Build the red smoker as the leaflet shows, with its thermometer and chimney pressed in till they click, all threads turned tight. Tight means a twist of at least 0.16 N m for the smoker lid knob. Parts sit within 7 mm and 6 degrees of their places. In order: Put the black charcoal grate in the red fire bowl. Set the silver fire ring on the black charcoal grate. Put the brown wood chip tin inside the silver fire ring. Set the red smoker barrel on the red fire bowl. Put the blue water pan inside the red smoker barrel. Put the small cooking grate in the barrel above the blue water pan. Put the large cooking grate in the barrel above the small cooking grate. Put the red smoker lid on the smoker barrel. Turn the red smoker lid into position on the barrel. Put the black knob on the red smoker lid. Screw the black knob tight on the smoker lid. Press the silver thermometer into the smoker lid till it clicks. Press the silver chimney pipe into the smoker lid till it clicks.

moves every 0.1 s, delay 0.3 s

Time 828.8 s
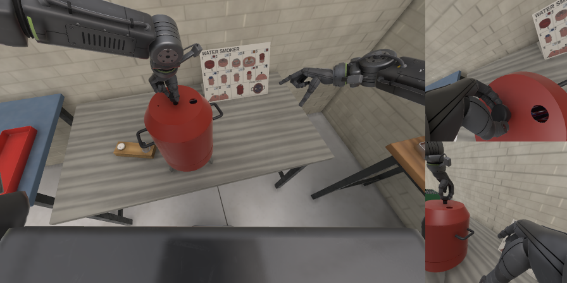C560 R565599356445582483444479580059t513491604i513588604m505536562r492534555l482532550e618547277 L469597350516597482565476427025t512480604i520442605m505443604r492466553l483467548e418520302 E500559

L499499499500504499500r500500498l500500498
L500499499500514499500t502481495i498508498m499507498r500500498
L500499499500528499500r500500498l500499498
L500499500500543499500r500499498e482504493
L501499499500554500500i499509498
L501499499500560500500
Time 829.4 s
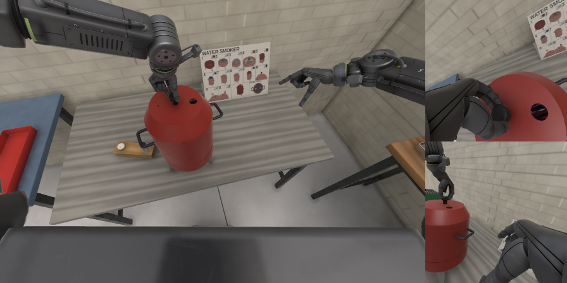C560 R565599356445582483444479580059t513491604i513588604m505536562r492534555l482532550e618547276 L469597350514597480554476419025t512480604i520442605m505443605r492466549l482467544e416520302 E500559

L502499499500562500500t501480494i499511498m501508498r500499499l500499499e478514492
L502500498500562499500i499511497m501509497
L502499498500563499500i499512497
L501500497500563500500t500479494e489521500
L501499497501563500500
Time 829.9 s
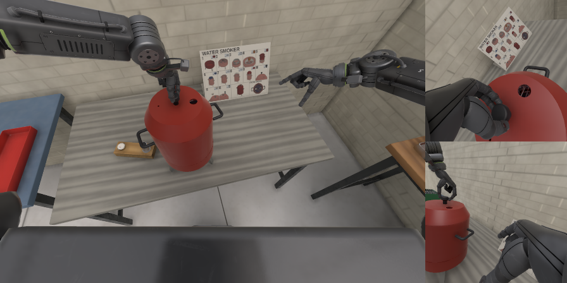C560 R565599355445582483444479580059t513491604i513588604m505536562r492534555l482532550e619547276 L470597350494597476476475406025t513479605i520441605m505442605r492464547l482465543e407524298 E500559

L500499497501563500500
L500499496500563500500
L499500496500563500500e509523512
L499500496500564500500e515518514
L499500496500564499500e520512515
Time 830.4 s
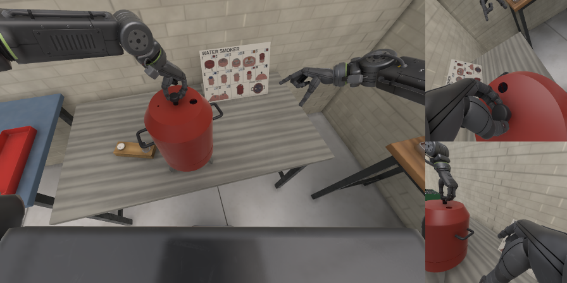C560 R565599355445582483444479580059t513491604i513588604m505536562r492534555l482532550e618547276 L470597350478597488415475453025t512479605i521442605m506442605r492464547l482465543e403531298 E500559

L499500496500560499500t500487496i499507498m500506498e524502515
L499499497500551500500t500498500i500501500m500501500e524496513
L498499497500534500500t500501500i500499500m500499500
L499499498500507500500t500501500i500498500m500498500
L499500500500479500500t500501500i500498500m500498500
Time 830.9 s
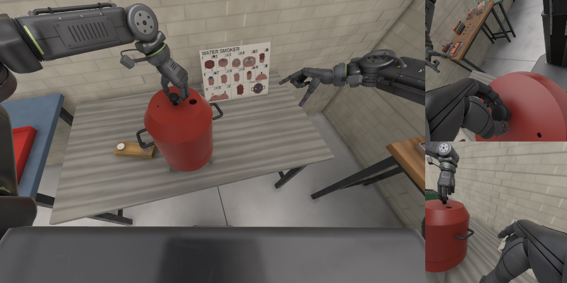C560 R565599355445582483444479580059t513491604i513588604m505536562r492534555l482532550e618547276 L470597349478597509410476537025t512480605i521442605m506442605r492464547l482465543e408538303 E500559

L499500501500454501500t500502500i500497500m500497500e488490491
L499500501500439501500t500507499i500494500m500494500r500500501l500501502
L499499501500432500500t500506500i499496500r500503503l500501503e486478486
L499499501501429499500t500503500r500502505l501502505
L499499501501429499500r500501503l500500503
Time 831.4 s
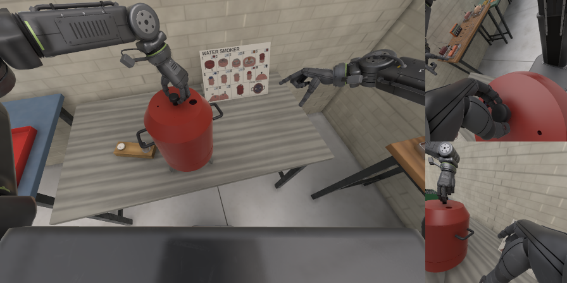C560 R565599355445582483444479580059t513491604i513588604m505536562r492534555l482532550e619547276 L470597349475597503405475516034t512484605i521437605m506438605r492464547l482465543e408534302 E500559

L498499501501428499500r500500502l500500503e500475491
L498499501500428499500r500500502e503484496
L498499500501428499500e506490500
L497499500501428499500r500500502
L497499500501428499500t500495500i500505500m500504500r500500502l501501501
